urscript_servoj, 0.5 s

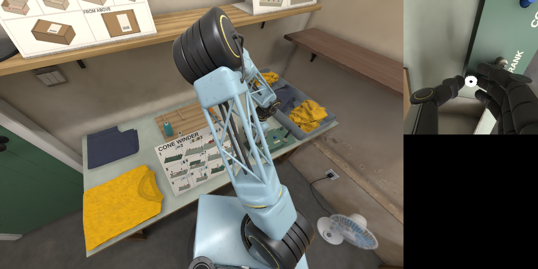R joints -45 43 -62 128 57 47 82, 551 -40 859, -2 2 -100, -75 -66 0, 22, tips 0 -24 176, 30 20 178, 0 22 179, -30 20 178. Torso joints 454. Base. Camera 13 208 1596, 59 5 -81, 9 -100 0
servoj([-0.7791, 0.7551, -1.0763, 2.2284, 0.9996, 0.8249, 1.4358])
rq_move(218)
set_thumb([0.000, -0.024, 0.176])
set_index([0.030, 0.020, 0.178])
set_middle([0.000, 0.022, 0.179])
set_ring([-0.030, 0.020, 0.178])
set_torso([0.454])
set_base([0.000, 0.000, 0.0000])

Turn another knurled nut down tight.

servoj([-0.7831, 0.7600, -1.0788, 2.2282, 1.0017, 0.8247, 1.4181])
rq_move(250)
set_thumb([0.000, 0.002, 0.164])
set_index([0.030, 0.007, 0.173])
set_middle([0.000, 0.006, 0.173])
set_ring([-0.030, 0.007, 0.174])
set_base([0.000, 0.000, -0.0002])
